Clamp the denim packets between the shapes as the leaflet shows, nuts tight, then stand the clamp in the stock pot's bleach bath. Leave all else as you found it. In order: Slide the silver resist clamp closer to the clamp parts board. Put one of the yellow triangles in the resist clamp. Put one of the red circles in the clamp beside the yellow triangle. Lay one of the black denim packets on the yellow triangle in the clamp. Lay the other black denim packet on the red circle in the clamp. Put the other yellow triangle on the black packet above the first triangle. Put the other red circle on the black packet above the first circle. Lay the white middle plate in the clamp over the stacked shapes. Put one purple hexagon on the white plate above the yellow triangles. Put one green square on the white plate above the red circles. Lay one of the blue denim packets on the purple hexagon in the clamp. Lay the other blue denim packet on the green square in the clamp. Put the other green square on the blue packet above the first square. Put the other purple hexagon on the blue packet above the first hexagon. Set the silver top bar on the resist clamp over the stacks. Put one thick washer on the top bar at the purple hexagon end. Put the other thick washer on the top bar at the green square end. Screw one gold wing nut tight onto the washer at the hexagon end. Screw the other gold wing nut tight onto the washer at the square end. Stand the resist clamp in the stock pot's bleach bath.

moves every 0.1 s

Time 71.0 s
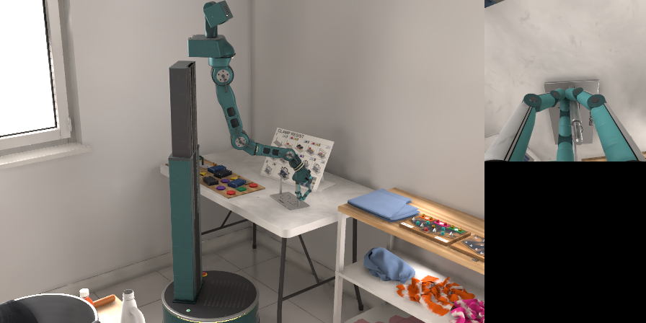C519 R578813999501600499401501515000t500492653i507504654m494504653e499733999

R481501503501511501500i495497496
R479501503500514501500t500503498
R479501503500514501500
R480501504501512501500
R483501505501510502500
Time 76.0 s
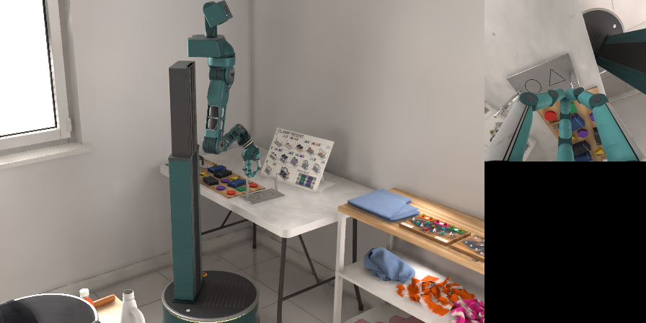C519 R513789999500600500404500529008t500487652i509505652m488507651e467732981

R490480534500496500500t500479501i520512501m479512502
R488478543500495500500
R486478548500494500500i507504500m494503500
R485482551500494501500
R484487552500494501500m501499500
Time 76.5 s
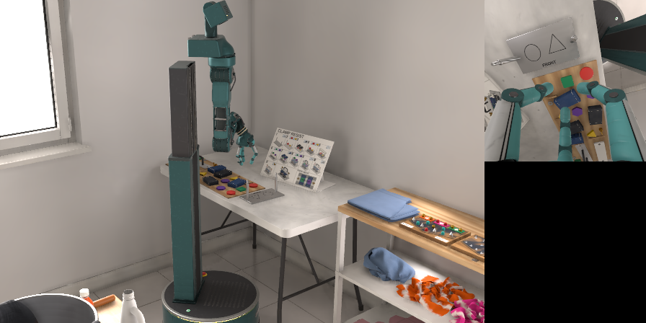C519 R505779999501600500402500519047t500469652i527515653m471517653e477735998

R485493552500494501500
R485497553500494500500t500501500
R484503553500494500500m501499500
R484509553501494501500
R485516551501494501500
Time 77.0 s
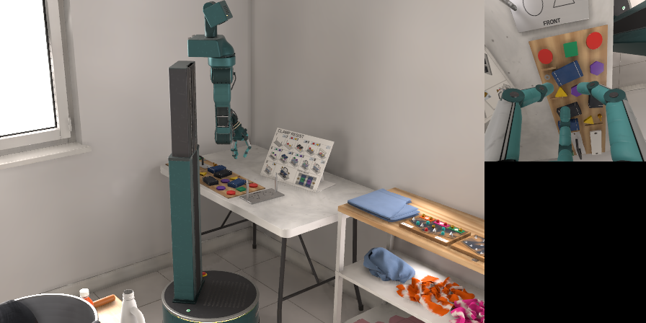C519 R497780999500600500400500508045t500470652i527515653m473516653e478733999

R486521549501494500500
R486524546501494500500m501499500
R488526541501495500500
R491523532501496500500
R493516523501497500500
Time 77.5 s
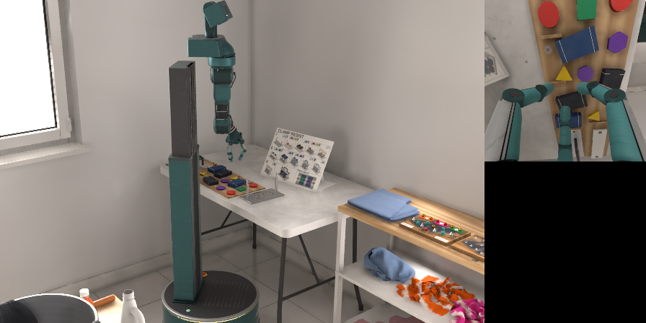C519 R490793999500600500400500498044t500470652i527515653m474515653e476725999

R496509513
R499504504
hold
hold
hold
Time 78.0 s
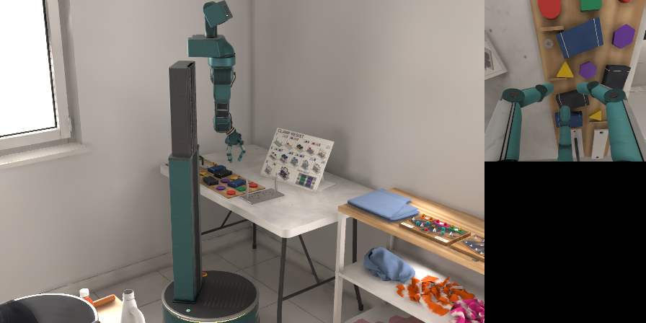C519 R489794999500600500400500497044t500470652i527515653m474515653e475723999

R500502500
R500509500e500509500
R500517500e500518500
R500524499e500522500
R500526500e500520501
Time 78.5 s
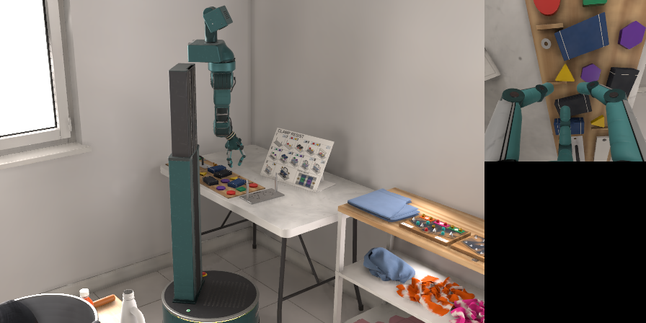C519 R489803999500600500400500498044t500470652i527515653m474515653e475729999

R500523500500499500500e500520501
R500519501e500520500
R500518500e500520500
R500516500e500520499
R500509500e500517498
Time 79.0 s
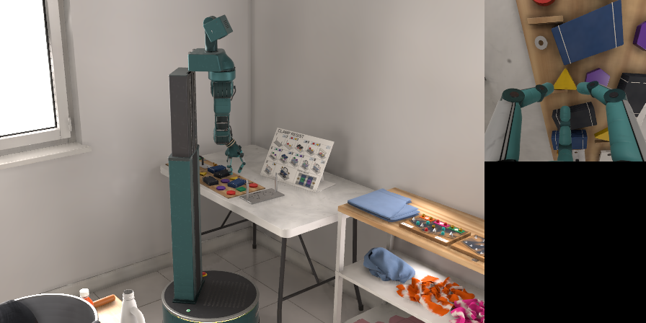C519 R489813999500600500400500497044t500470652i527515653m474515653e475739999

hold
hold
hold
R500501499
hold
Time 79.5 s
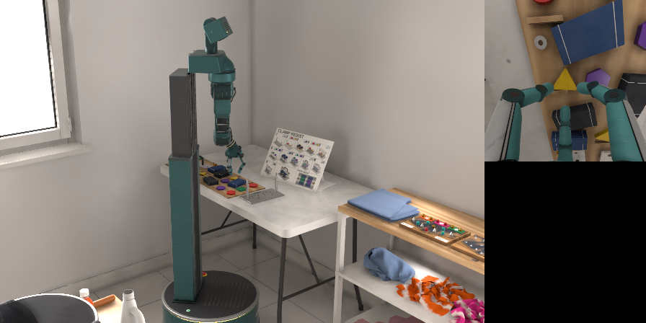C519 R489813999500600500400500497044t500470652i527515653m474515653e475742999

R504503503
R508506508
R510508511
R510510511
R507511508
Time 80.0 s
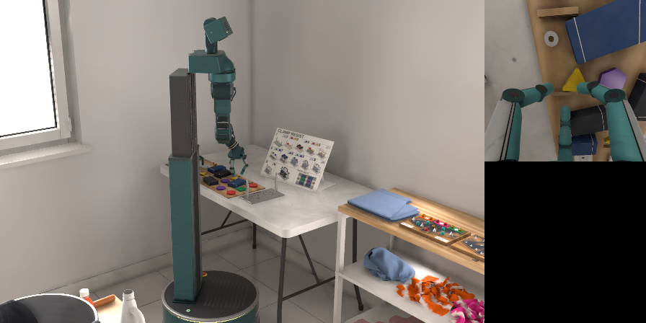C519 R494817999500600500400500497044t500470652i527515653m474515653e477738999

R503513504
R501510501500500500500
hold
R499503498i499500500
R498503497
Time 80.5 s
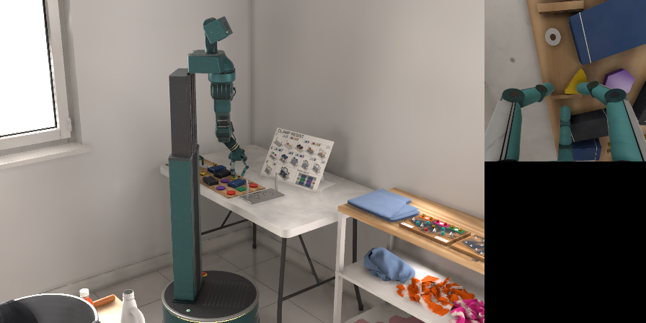C519 R494819999500600500400500497044t500470652i526515652m474515653e477735999

R497503496
R496502496i501500501
R495502495i502501502
R496502495
R497501496
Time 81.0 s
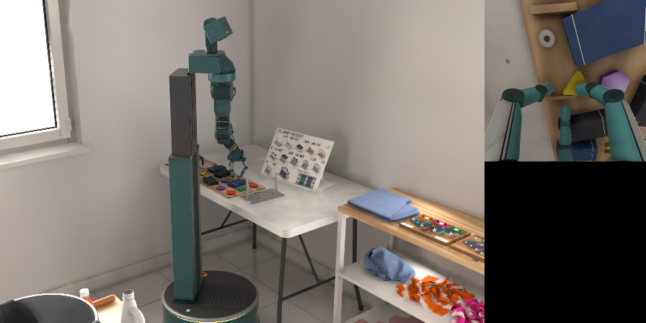C519 R492819999500600500400500497042t500470652i524514651m474515653e476737999

Ri504503503
R499497498
R499492497i505503502
R498490495500498500500i502501500
R496491493500494500500i500500499
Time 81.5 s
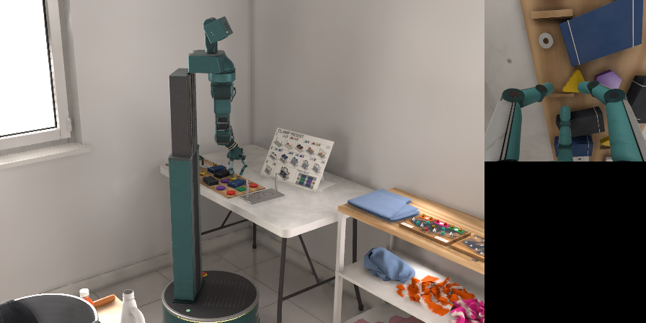C519 R491816999500600500400500494045t500470652i528516654m474515653e476739999

R494493489500491500500i498499499
R492493486500490500500
R493494487500491500500
R495495490500493500500
R497497495500496500500
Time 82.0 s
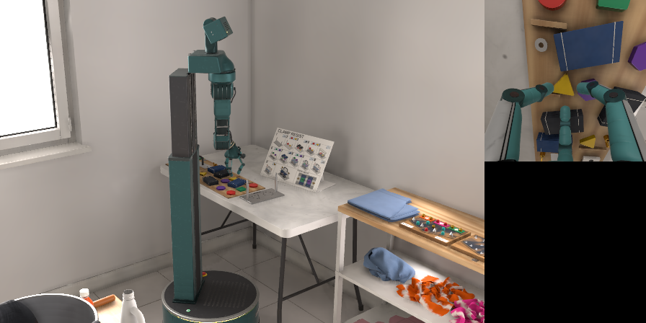C519 R488813999500600500402500479044t500470652i526515653m474515653e475746999

hold
hold
hold
R500500500
R500502500t500501500i498499499m502499499
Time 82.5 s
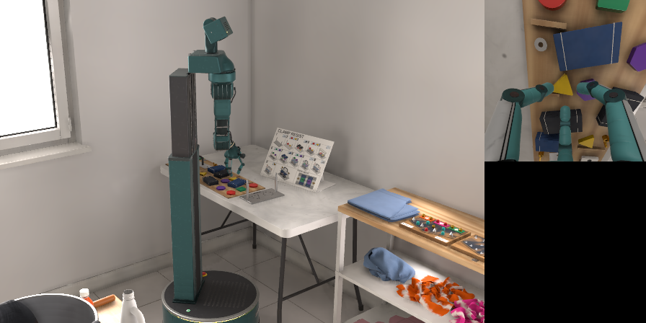C519 R488813999500600500402500479044t500470652i526515653m474515653e475746999

R500507501500501500500t500505499i493496498m507496498
R500513502t500501500i498499500m502499500
R500516501500501501500
R500516500i502501501
R500513500500500500500m498501500
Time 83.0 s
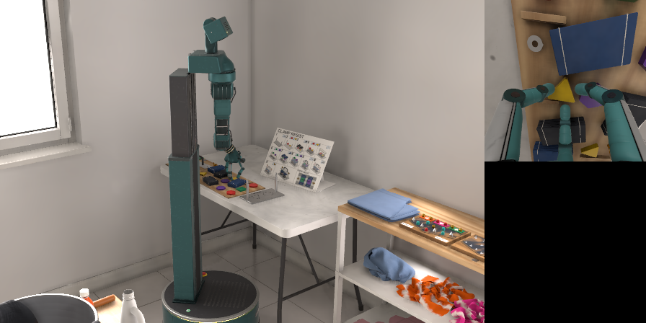C519 R488820999499600500402499480039t500471652i524514653m476514653e475745999

R500509500
R500504500
hold
hold
Ri501501500
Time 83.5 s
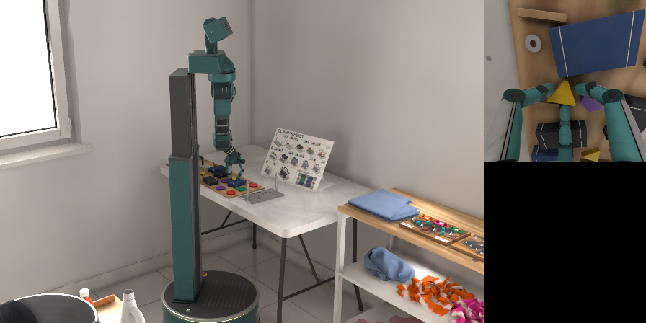C519 R488822999500600500402500480040t500471652i524514652m475514652e475744999

hold
hold
hold
hold
Rt500501500i501501500
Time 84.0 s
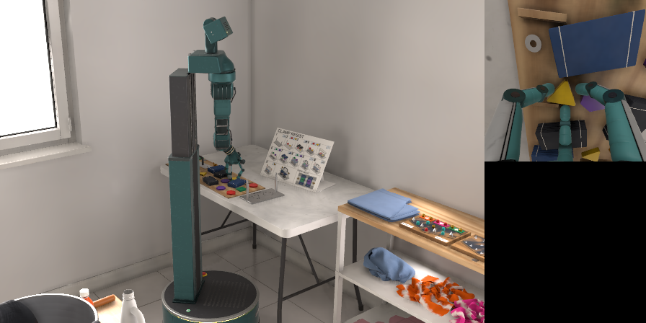C519 R488822999500600500402500480041t500471652i524514652m475514652e475744999

Rt500503500i498499500m502499500
Rt500505500i496498500m504498500
R500500500t500505500
Rt500505500i496498500m504498500
Rt500505500i496498500m504498500
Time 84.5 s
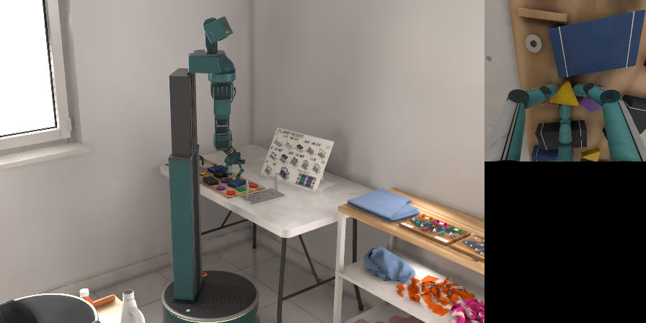C519 R488822999500600500402500480031t500477653i521512652m479512652e475744999

Rt500505500i496498500m504498500
Rt500502499i498499499m502499499
Rt500505498i493496497m507496497
Rt500509496i489493494m511493494
Rt500510496i488493494m512493494
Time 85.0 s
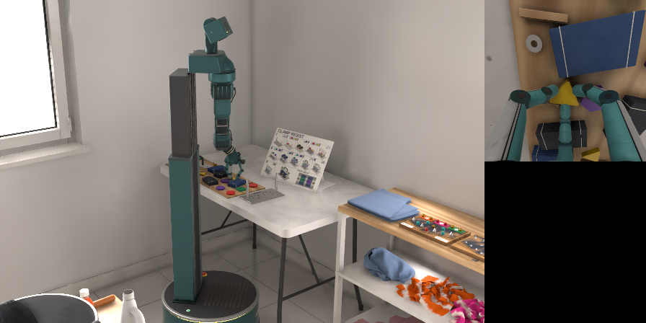C519 R488822999500600500402500480028t500478652i519511652m480511652e475744999

hold
Rt500509496
hold
hold
hold
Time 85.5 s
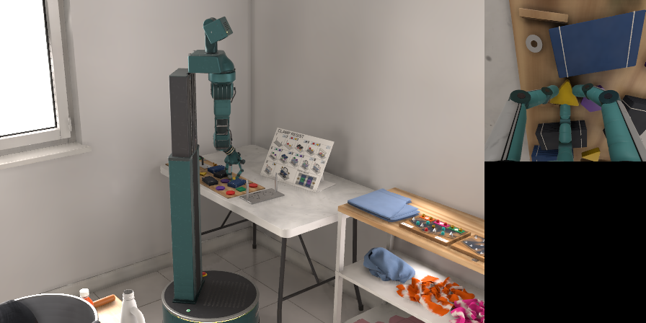C519 R488822999500600500402500480027t500479652i519511652m480511652e475744999

hold
hold
hold
hold
hold
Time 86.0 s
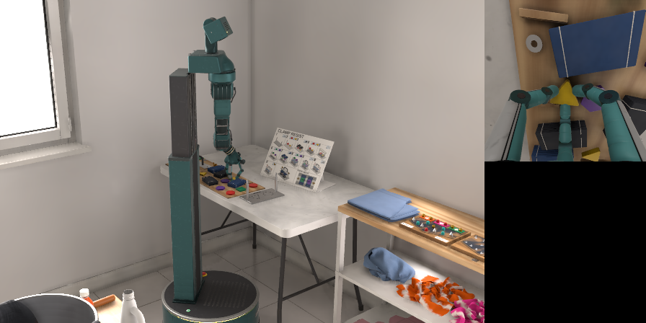C519 R488822999500600500402500480027t500479652i519511652m480511652e475744999

hold
R500491500
R500480500
R501468498
R503460494
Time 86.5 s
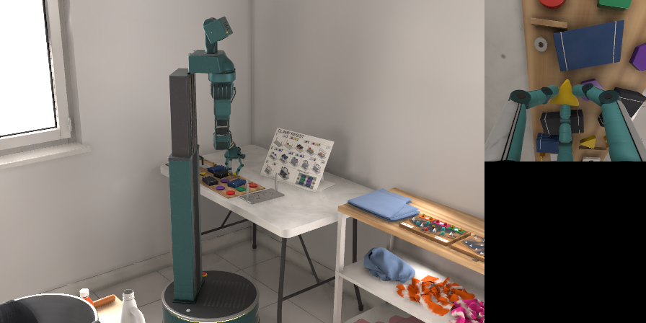C519 R488811999500600500402500480027t500479652i519511652m480511652e475746999

R506461487
R509467480
R514477470
R518485461500501500500
R522493454
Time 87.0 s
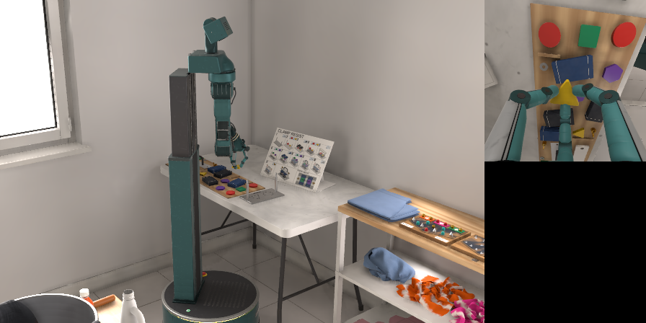C519 R495798999500600501402500481027t500479652i519511652m480511652e478751999

R523498451
R523500450499501500500
R523500450
R523501451
R523501451
